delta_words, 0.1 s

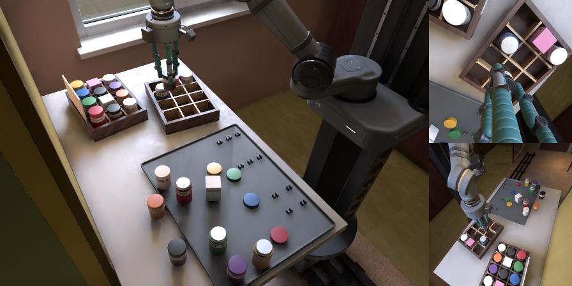R -140 615 910, 0 100 0, -30 0 96, 43. Camera 779, 1 72 70, 100 -2 0

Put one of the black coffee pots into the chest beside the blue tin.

R right 9 down 2 away 36 cw 9 close 4
